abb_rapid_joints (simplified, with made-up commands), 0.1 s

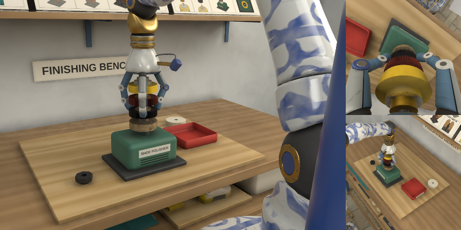R joints 18 29 31 87 -16 69 -78, 550 33 165, -1 0 -100, -7 100 0, 64, tips 0 -39 146, 34 20 146, -35 21 146. Torso joints 460. Base. Camera -166 352 393, 83 -47 -30, -49 -87 2
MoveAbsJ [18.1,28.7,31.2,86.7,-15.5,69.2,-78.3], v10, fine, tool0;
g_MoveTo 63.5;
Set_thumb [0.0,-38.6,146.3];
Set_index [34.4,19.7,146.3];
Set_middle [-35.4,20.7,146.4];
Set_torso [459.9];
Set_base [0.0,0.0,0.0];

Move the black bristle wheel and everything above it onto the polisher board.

MoveAbsJ [18.2,28.1,31.3,85.8,-15.2,70.6,-78.6], v40, fine, tool0;
g_MoveTo 49.1;
Set_thumb [0.0,-16.4,139.1];
Set_index [6.6,4.1,135.5];
Set_middle [-7.3,4.0,135.6];
Set_base [0.1,0.0,0.0];
